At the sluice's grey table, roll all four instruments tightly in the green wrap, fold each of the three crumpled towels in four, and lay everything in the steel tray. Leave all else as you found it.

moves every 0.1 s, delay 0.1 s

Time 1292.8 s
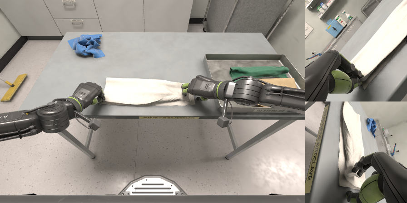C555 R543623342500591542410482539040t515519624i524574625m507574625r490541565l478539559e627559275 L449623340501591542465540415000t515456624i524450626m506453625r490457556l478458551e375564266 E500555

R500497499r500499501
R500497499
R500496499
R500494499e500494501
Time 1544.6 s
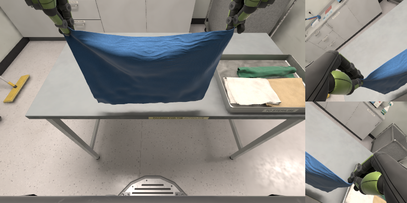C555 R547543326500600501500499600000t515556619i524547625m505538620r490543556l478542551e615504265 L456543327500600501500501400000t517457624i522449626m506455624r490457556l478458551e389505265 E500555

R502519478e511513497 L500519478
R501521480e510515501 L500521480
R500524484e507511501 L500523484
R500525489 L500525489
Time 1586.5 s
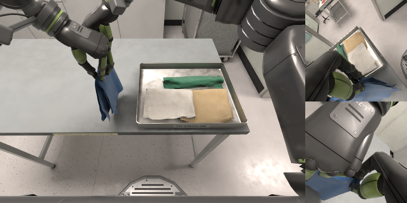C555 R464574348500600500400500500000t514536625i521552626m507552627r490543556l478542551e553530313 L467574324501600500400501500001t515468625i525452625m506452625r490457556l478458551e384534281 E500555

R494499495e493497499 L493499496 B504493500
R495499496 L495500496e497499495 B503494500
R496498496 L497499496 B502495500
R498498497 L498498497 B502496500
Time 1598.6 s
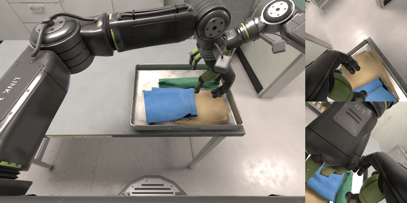C555 R545590348475597500403475500045t515517624i523577625m506577625r490540566l478539559e618555287 L545592324476597500403476499045t515483624i524423625m507423625r490460566l479461559e459545315 E500555

hold
R500498499 L495498499500500499500e495496500
R501497499500500499500 L491496499500500498500e490495501
R501494499500500497500 L484493499500500497500e482498502
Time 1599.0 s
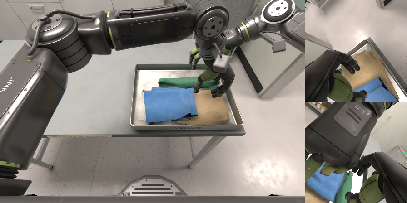C555 R545589348475597500403475500045t515517624i523577625m506577625r490540566l478539559e618555287 L543591324477597500403477499045t515483624i524423625m507423625r490460566l479461559e457544315 E500555

R502492499500500496500 L479490499500500495500e474500502
R503493499500500496500 L473490499500500494500e467502501
R505491499500500496500 L470488499500500493500e462502499
R505490499500502496500 L469488499500499493500
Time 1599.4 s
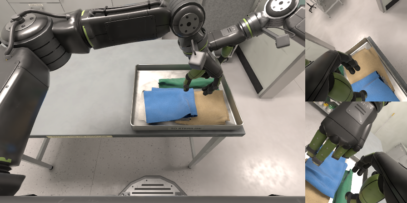C555 R547587348480598500402480500045t515517624i523577625m506577625r490540566l478539559e618553287 L534588324484599500401484499045t515483624i524423625m507423625r490460566l479461559e446544316 E500555

R505491498499504495500 L468489499500497495500
R506490497499506495500 L467491499500495496500
R506491497499509496500 L468493499500494496500
R506490498499512497500 L467495499500493497500
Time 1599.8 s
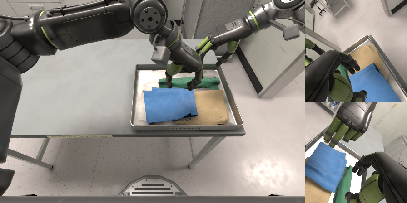C555 R550583348487599500401487507045t515517624i523577625m506577625r490540566l478539559e619550286 L521584324493600500400493494045t515483624i524423625m507423625r490460566l479461559e429545314 E500555

R507491498499513496500 L467496500500491498500
R506490497499513496500 L467495500500491498500
R506491497499514496500 L467495500500491498500e469499485
R506491497499514496500 L468496500500491499500e470498484
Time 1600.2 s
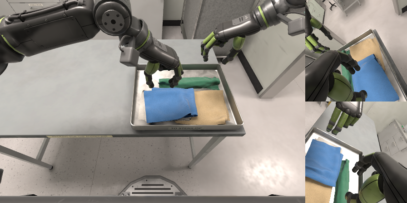C555 R554579347493600501404493527045t515517624i523577625m506577625r490540566l478539559e622547282 L507582325497600500402497481045t515483624i524423625m507423625r490460566l479461559e414546309 E500555

R507491498499513497500 L469496500500491499500e472498483
R506492498499511497500 L471496499500492498500
R505493497500510497500 L475497499500494499500
R502494498500507498500 L482497499500496499500
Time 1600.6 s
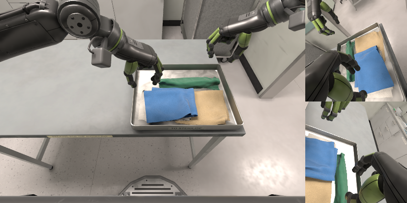C555 R557576347498600500410498544045t515517624i523577625m506577625r490540566l478539559e624544279 L495581325499600500405499469045t515483624i524423625m507423625r490460566l479461559e401546301 E500555

R501496499500504499500 L489498499500497500500
R501498499500502499500 L495499500
hold
hold
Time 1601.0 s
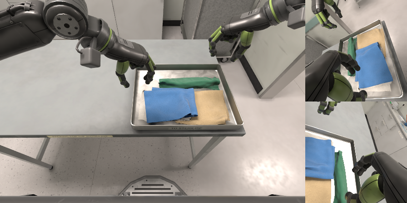C555 R558575346500600500413500550045t515517624i523577625m506577625r490540566l478539559e625543278 L491581325500600500406499465045t515483624i524423625m507423625r490460566l479461559e397546298 E500555

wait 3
L500499499
R500499499
L500498499
hold
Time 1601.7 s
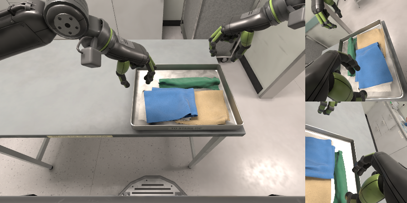C555 R558575346500600500413500549045t515517624i523577625m506577625r490540566l478539559e625543278 L491580325499600500406499465045t515483624i524423625m507423625r490460566l479461559e397546298 E500555

hold
hold
R501498497500501500500t500487500i500513500m500512500 L496499499501498499500t500512500i500488500m500488500
R502497495500503500500t500476500i500524500m500524500 L490498499501495499500t500524500i500476500m500476500
R504495492500506500500t500474499i500524500m500527500 L482496498500492500500t500526499i500476500m500473500
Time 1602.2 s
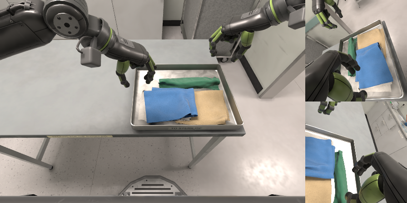C555 R559575346500600500413500550050t515515624i523579625m506579625r490540566l478539559e625543277 L491580325500600500407500464050t515485624i524421625m507420625r490460566l479461559e396546297 E500555

R505494489500509500500t500482498m500518500 L475493498500489500500t500518498
R507492487500512500500i500505500e508495484 L469492499500486500500t500508498i500493498
R508491485500513500500i500503499 L465492499500484500500
R509491485500513500500 L463492499500483500500
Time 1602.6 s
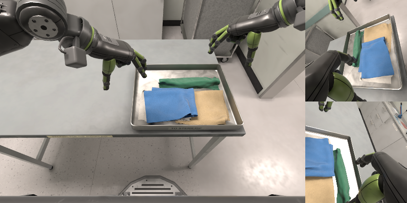C555 R561573342500600500421500561096t515489623i524604625m506606625r490540566l478539559e628542272 L481578325500600500414500450096t515511623i524396625m507394625r490460566l479461559e389545290 E500555

R509492485500513500500 L463492499500482500500i500497499
R509491485500513500500i500501500 L463491499500482500500
R509491484499513500500 L463491499499483501500
R509491484499513500500 L464492499499483501500e486495473
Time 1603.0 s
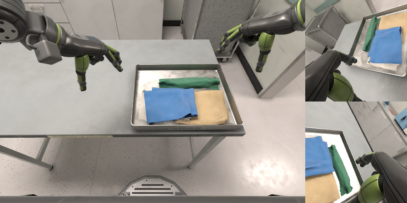C555 R566570336500600501434499576096t515488623i524606624m506606625r490540566l478539559e631542264 L465575325501600501430501429096t515512623i524396625m507394625r490460566l479461559e380545278 E500555

R509492485500513500500 L465492499500483500500
R508493487500512500500 L468492499500485500500
R507494488500510500500 L473493499500488501500
R505495492500507500500 L480495499500491501500
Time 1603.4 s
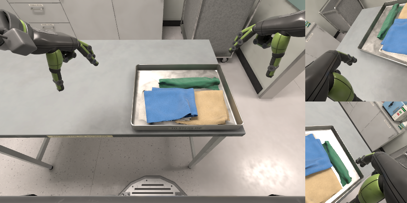C555 R570567330500600500450500587096t515488623i524606624m506606625r490540566l478539559e634542259 L450572325501600500450500414096t515512623i524396625m507394625r490460566l479461559e374544266 E500555

R503496495500504500500 L488497499500494500500
L495498500
L499499500
R500500499
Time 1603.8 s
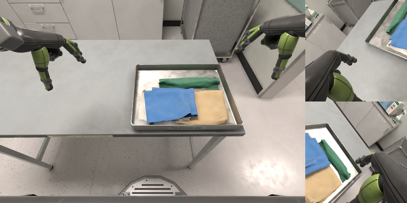C555 R571565328500600501457499590096t515488623i524606624m506606625r490540566l478539559e634543256 L444570325500600500458500409096t515512623i524396625m507394625r490460566l479461559e373544262 E500555

hold
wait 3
R501499500
hold
hold
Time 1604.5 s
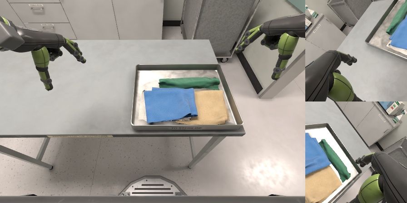C555 R571566328500600500457499590096t515488623i524606624m506606625r490540566l478539559e634543256 L444570325500600500458500409096t515512623i524396625m507394625r490460566l479461559e373544262 E500555

hold
hold
hold
hold
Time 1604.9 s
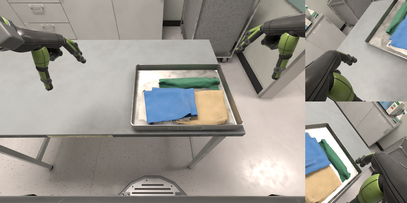C555 R571566328500600500457499590096t515488623i524606624m506606625r490540566l478539559e634543256 L444570325500600500458500409096t515512623i524396625m507394625r490460566l479461559e373544262 E500555

hold
hold
hold
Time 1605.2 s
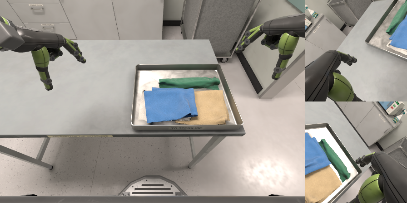C555 R571566328500600500457499590096t515488623i524606624m506606625r490540566l478539559e634543256 L444570325500600500458500409096t515512623i524396625m507394625r490460566l479461559e373544262 E500555

hold
hold
hold
hold
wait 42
done
